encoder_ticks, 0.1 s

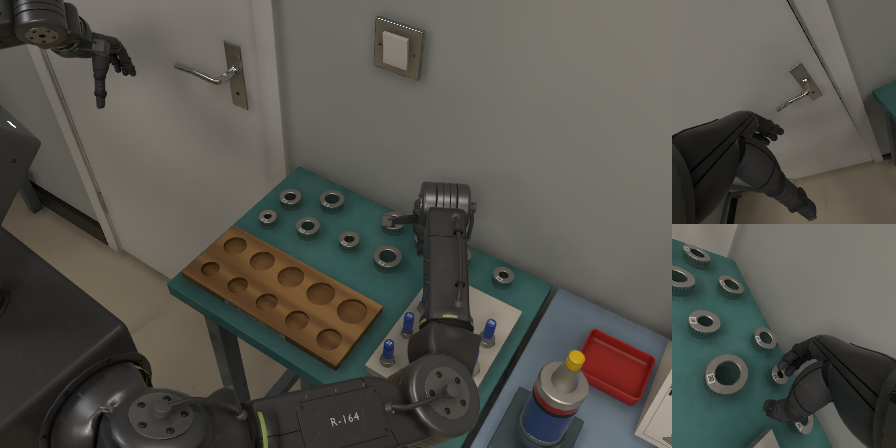R joints 64 33 -58 74 65 -63 0, 651 -158 56, -2 0 -100, 84 55 -1, 40, tips 13 14 104, 20 66 105, 5 66 105, -8 34 55, -18 33 50. L joints 157 72 -137 121 80 -81 66, 461 350 266, -1 0 -100, -92 -40 1, 81, tips 13 10 103, 18 -89 104, 3 -90 105, -11 -90 102, -24 -88 86. Torso joints 694. Base. Camera -6 -483 846, 55 43 -72, 61 -79 0
2774,2424,1393,2895,2786,1327,2046,40,13,14,104,20,66,105,5,66,105,-8,34,55,-18,33,50,3833,2872,487,3425,2960,1122,2799,81,13,10,103,18,-89,104,3,-90,105,-11,-90,102,-24,-88,86,694,0,0,2048

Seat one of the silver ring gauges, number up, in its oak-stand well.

2796,2339,1389,2740,2783,1371,1975,43,13,12,104,20,68,105,5,67,105,-8,34,56,-18,33,50,3834,2873,487,3426,2961,1121,2799,81,13,10,103,18,-89,104,3,-90,105,-11,-90,102,-24,-88,86,694,0,0,2048
